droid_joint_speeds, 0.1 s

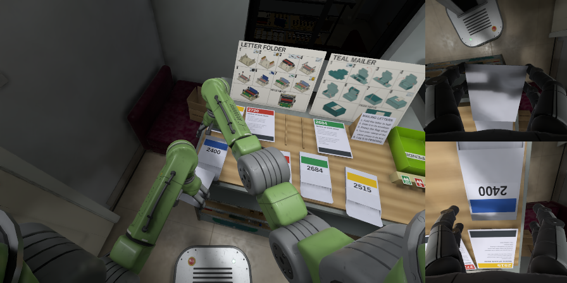R joints -21 20 62 14 40 -119 -11, 584 -4 80, 0 -1 -100, 31 95 -1, 126, tips 19 -74 147, 18 73 146, -18 74 147, -18 -74 146. L joints -24 -60 96 66 52 -136 -38, 325 91 59, -8 1 -100, 39 92 -2, 99, tips 18 58 147, 18 -58 147, -18 -58 147, -18 55 147. Torso joints 742. Base. Head 0 55. Camera 103 10 728, 57 0 -82, 0 -100 1

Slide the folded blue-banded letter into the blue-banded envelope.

[-0.06, 0.01, 0.01, -0.01, -0.02, -0.01, 0.06, 0.00, 0.000, 0.000, 0.000, 0.000, 0.000, 0.000, 0.000, 0.000, 0.000, 0.000, 0.000, 0.000, 0.08, -0.09, -0.02, 0.13, 0.00, 0.02, -0.09, 0.33, 0.000, 0.000, 0.000, 0.000, 0.000, 0.000, 0.000, 0.000, 0.000, 0.000, 0.000, 0.000, 0.000, 0.001, -0.006, -0.01, 0.00, 0.00]
